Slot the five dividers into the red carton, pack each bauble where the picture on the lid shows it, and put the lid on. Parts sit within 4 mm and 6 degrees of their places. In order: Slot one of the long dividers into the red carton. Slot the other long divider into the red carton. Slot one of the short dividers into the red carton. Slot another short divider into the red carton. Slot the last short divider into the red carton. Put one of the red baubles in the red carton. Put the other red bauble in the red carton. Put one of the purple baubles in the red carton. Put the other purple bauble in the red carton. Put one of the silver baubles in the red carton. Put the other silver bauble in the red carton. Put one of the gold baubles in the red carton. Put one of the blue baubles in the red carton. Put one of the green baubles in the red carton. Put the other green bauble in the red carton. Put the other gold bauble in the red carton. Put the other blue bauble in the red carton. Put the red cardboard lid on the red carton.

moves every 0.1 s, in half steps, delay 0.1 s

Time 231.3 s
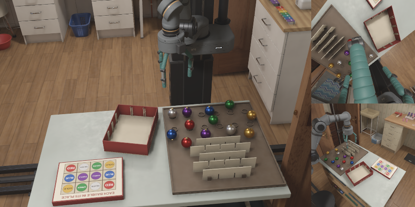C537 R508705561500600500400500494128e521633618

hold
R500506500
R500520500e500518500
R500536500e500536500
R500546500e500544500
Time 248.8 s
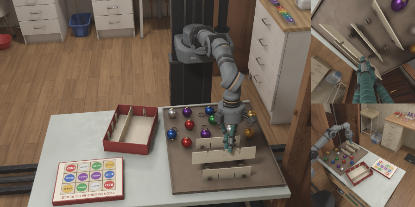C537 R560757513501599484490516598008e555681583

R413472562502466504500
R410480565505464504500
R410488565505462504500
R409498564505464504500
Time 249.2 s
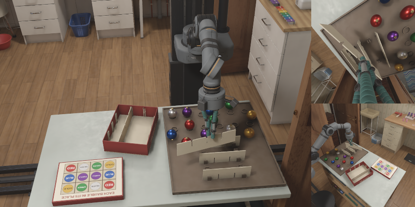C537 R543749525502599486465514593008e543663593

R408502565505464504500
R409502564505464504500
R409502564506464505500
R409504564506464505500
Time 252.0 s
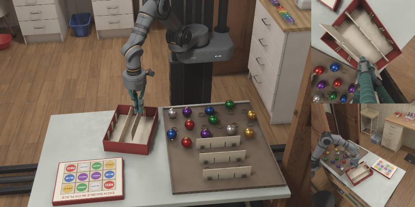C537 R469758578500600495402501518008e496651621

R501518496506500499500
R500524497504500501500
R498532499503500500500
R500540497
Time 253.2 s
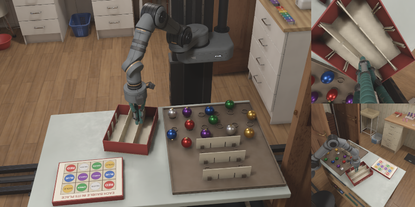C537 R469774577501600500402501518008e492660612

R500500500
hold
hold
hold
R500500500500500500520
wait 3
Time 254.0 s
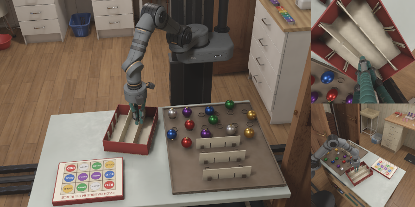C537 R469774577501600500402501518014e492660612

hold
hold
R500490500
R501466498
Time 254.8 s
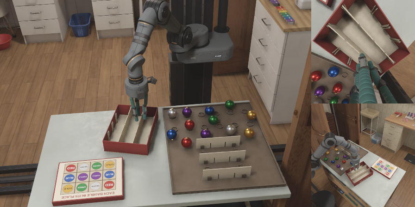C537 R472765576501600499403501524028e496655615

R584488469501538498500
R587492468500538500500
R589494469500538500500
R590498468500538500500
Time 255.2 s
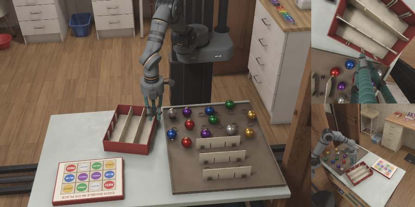C537 R492761568501600500415501552028e512652611

R588500467500540500500
R588502467500540500500
R588502467500538500500
R590502468500538500500
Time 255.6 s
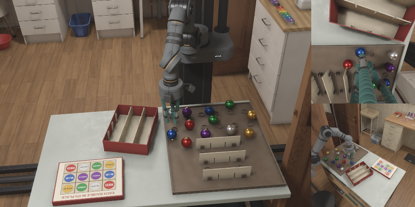C537 R509761562500600500431500572028e522652607

R589504469500538500500
R589504469500538500500
R589504469500538500500
R590504468500540500500
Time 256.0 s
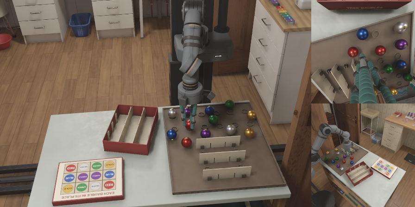C537 R528762555500600500454500589028e535654602

R587504468498538499500
R580506471498536499500
R572506474500532500500
R560506478500526500500
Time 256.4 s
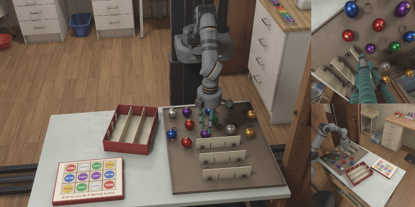C537 R547763548500600500481500598028e547658598

R543504483498518499500
R520502493498510499500
R506500499
hold
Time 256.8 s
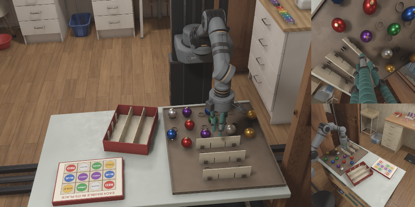C537 R556764545500600500495500600028e553661595

hold
R498522499
R498544499500498500500
R500548500
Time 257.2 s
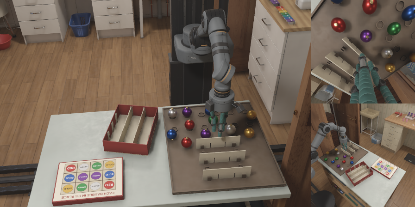C537 R556766545500600500495500600028e553662595

R501538498
R500520500
R500506500498500499500
hold
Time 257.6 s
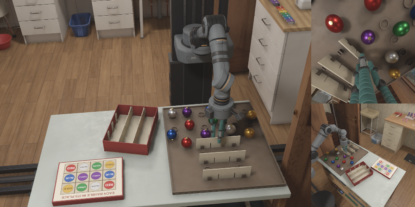C537 R556774544500600500494500600028e554666592

hold
R500500500500500500478
hold
hold
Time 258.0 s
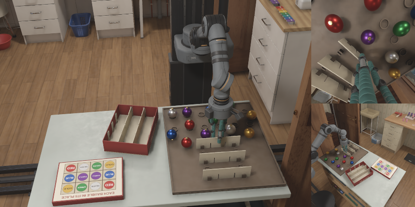C537 R556774545500600500494500600027e553665592

hold
hold
hold
R500496500
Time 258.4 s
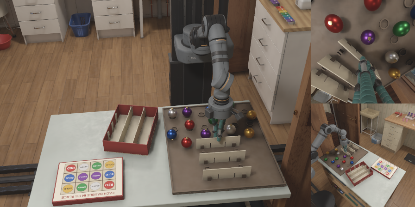C537 R556774545500600500494500600008e553665592

R500478500
R500458500
R496436502
R488426506
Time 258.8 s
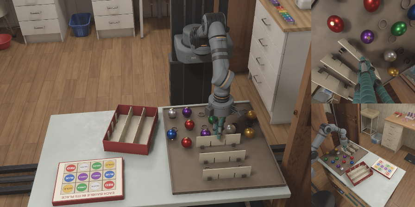C537 R556769545500600500494500600007e553663594

R458434519500502500500
R430448532502506501500
R412462543502508501500
R408472545502508501500
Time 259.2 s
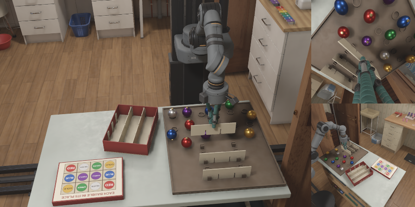C537 R548755548500600500496500600007e548655601

R405482546502506501500
R405490546502506501500
R403498545502508501500
R403502545500508503500
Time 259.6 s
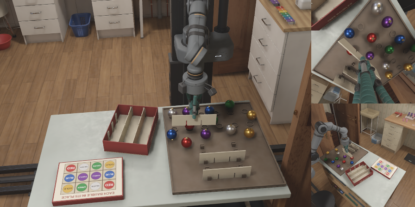C537 R528751558499600499501501600007e537648609

R405502546500508503500
R404502547502508501500
R404502547502506501500
R404504547502506501500
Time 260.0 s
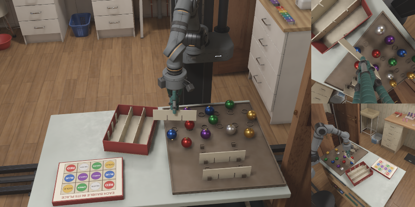C537 R505751570499600500508500600007e523646617

R405502546500508503500
R405502546500508503500
R406506544500506503500
R410508542500506503500
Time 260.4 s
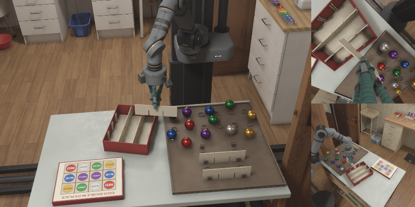C537 R487752579498600500512500599007e514645620

R419510537502506501500
R432510534502506501500
R445508526
R457506520500504503500
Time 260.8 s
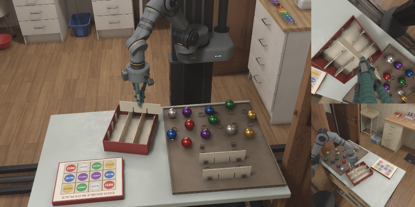C537 R469754587497600501517500599007e504647623

R476504512
hold
hold
hold
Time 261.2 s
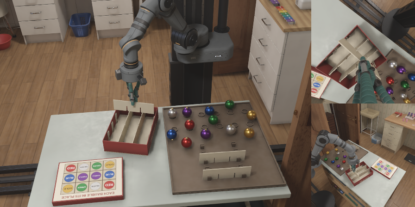C537 R463755590496600501519500598007e500648624

hold
R501506498500500503500
R503512500499500504500
R503514500
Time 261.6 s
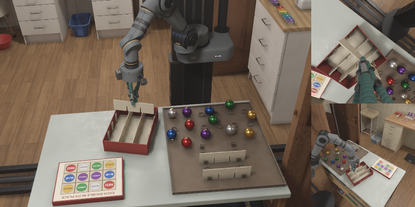C537 R464755590495600501518500598007e501648624

R500514500
R502514501
R503512500
R503512500500500497500
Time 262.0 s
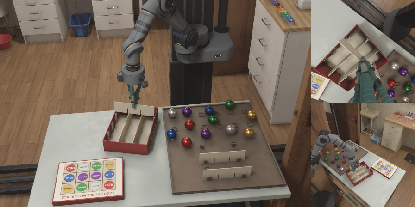C537 R464759590494600500518501598007e500649623

R498514499498500493500
R494518501499500492500
R496524502499500492500
R497532500
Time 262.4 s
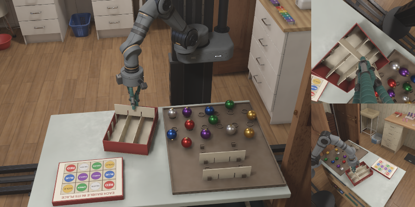C537 R464761590498600500519500598007e497650622

R498542499
R500546500
R500544500
R500536500
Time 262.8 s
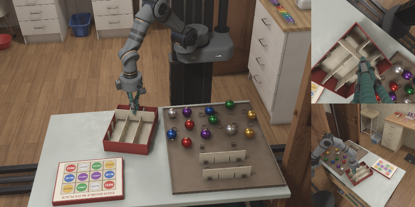C537 R463770590500600500518500598007e493655618

R500526500
R500518500
R500510500
hold
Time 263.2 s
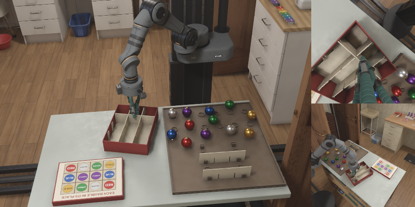C537 R463774590500600499519501598007e492657617

hold
R500502500500500500520
hold
hold
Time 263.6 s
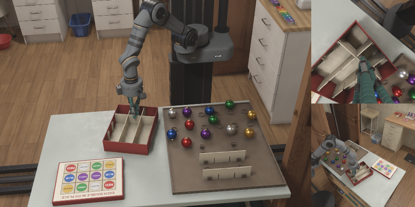C537 R463775590500600499519501598011e491657617

hold
hold
hold
R500496500
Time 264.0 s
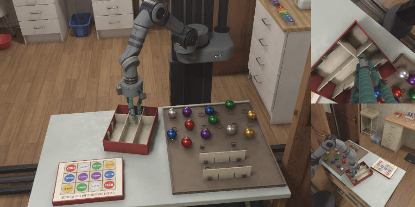C537 R463775590500600499519501598027e491657617

R501474498
R506450495
R529446479500498500500
R556454462500494500500
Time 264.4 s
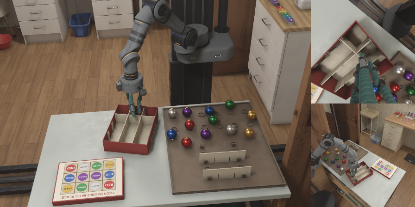C537 R464768589500600499518501598027e494654619

R577470445503494500500
R587480438503494500500e552494474
R588490437500494500500e550498470
R586494440498494499500
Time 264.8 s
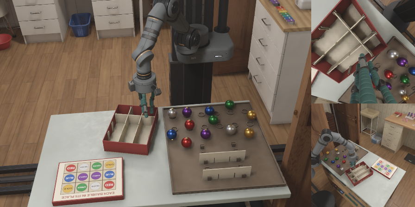C537 R481762577500600500514500599027e505651616

R590498438498494499500
R591500436500494500500
R588502437500492500500
R588502437500492500500
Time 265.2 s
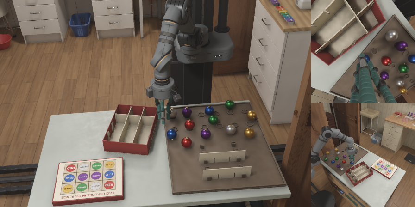C537 R500761563500600500509500600027e517652608

R588502437498494499500
R590502438498494499500
R587502438498494499500
R588502437500494500500
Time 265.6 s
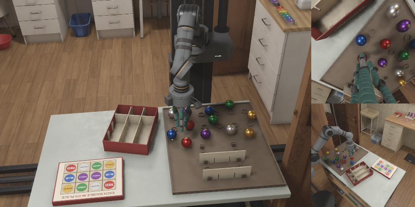C537 R519762550500600500504500600027e528657600

R588502437500494500500
R590504438498492499500
R587504438498492499500
R583504440498494499500
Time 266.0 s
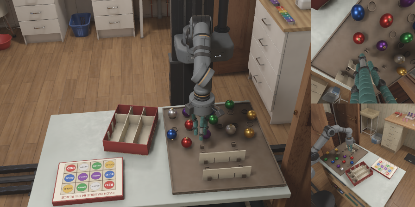C537 R538762536500600501499499600027e540665592

R574506446497496500500
R565506451497496500500
R551504459498496499500
R540502467498496499500
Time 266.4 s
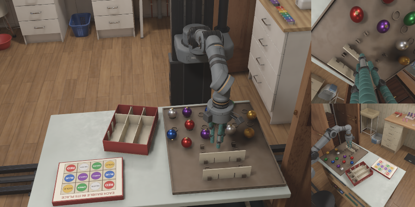C537 R554764526500600501496499600027e550679584

R522502481
hold
R500498497
hold
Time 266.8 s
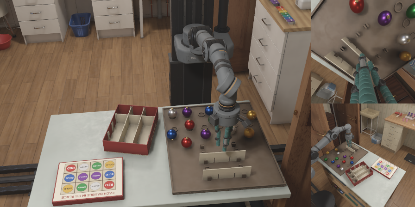C537 R558764522500600500495500600027e553688581

hold
R500524500
R498546499
R498550499
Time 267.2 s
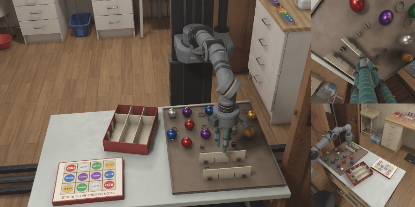C537 R558767522500600500495500600027e553688581

R500538497
R501520498
hold
R500500500
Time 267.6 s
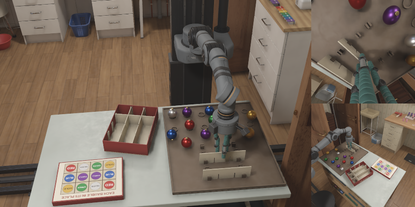C537 R558774522500600500495500600027e553691580

hold
hold
R500500500500500500479
hold
hold
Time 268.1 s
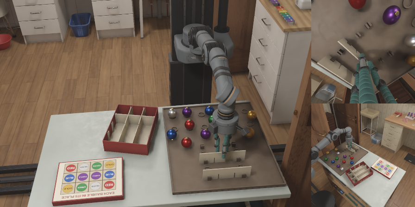C537 R558774522500600500495500600027e553691580

hold
hold
hold
hold
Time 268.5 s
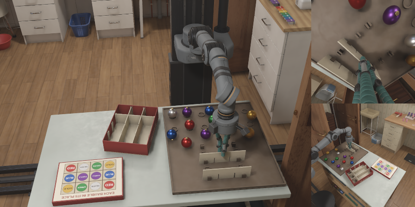C537 R558774522500600500495500600008e553691580

hold
R500496500
R500478500
R500456500
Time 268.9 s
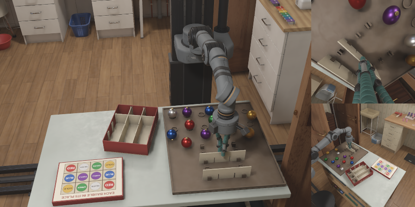C537 R558773522500600500495500600008e553691580

R495432504
R484420508
R453430525502504501500
R424450540502506501500
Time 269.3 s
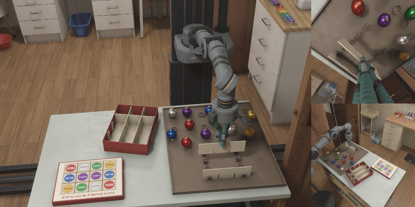C537 R555759523500600499495501600008e552685582

R405464549502508501500
R403472552502506501500
R403484552502506501500
R402492553502508501500
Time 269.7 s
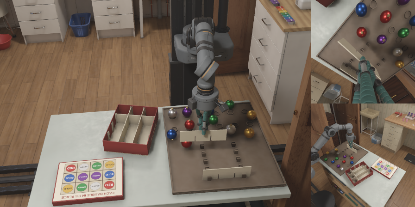C537 R536751534499600500500500600008e542667590

R402498553502508501500
R400502552502506501500
R402502553502506501500
R402502553500508503500
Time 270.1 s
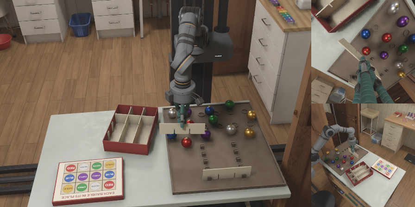C537 R514751545499600500505500600008e530659598

R400502552500508503500
R401502551502506501500
R401502551502506501500
R403504552502508501500
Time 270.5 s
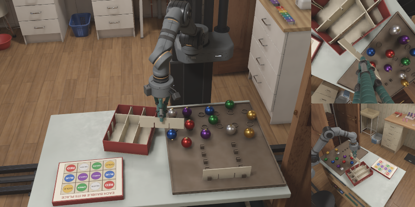C537 R493752556498600500510500599008e518655605

R403504552500508503500
R407506550500506503500
R416508544502506501500
R427510537502506501500
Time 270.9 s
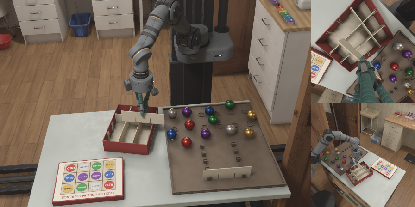C537 R473753567497600500515500599008e507654611

R440510530
R455506523500502503500
R476502515
hold
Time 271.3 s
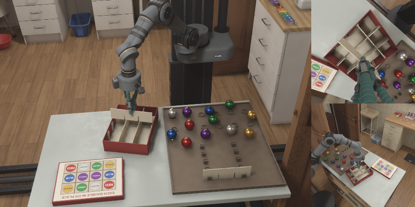C537 R461754574496600501518500598008e498656614

hold
R501500498
R500502500
R501510498499502502500
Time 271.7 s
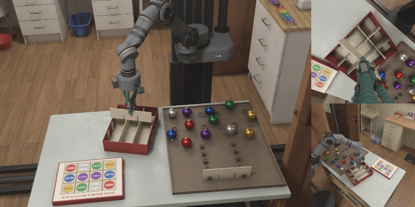C537 R461754574496600501518500598008e498655614

R501516498
R501516498500502503500
R501514498
R503512500
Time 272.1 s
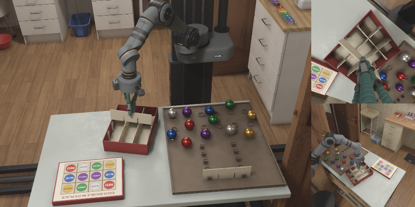C537 R461757573494600501519500598008e498656613

R503512500498500499500
R500512500498500496500
R497514500499500494500
R496518502498500493500
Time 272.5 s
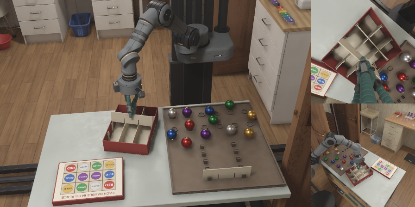C537 R461760573496600500519500598008e498657612

R497524500498500493500
R497534500
R498542499500500497500
R500548500
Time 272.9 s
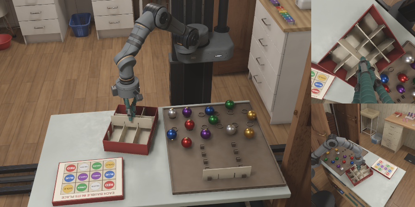C537 R461766574500600499519501598007e494660611

R500546500
R501536498
R501526498
R501516498
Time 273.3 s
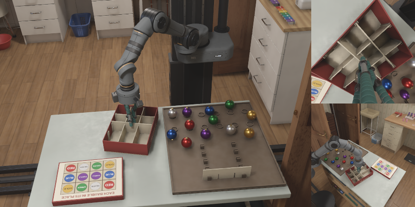C537 R461774574500600499519500598007e491665609

R500510500
R500506500
hold
hold
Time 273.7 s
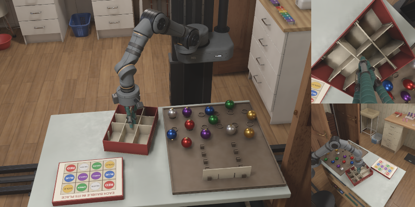C537 R461775574500600499519501598007e491665609

R500500500
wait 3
R500500500500500500523
hold
hold
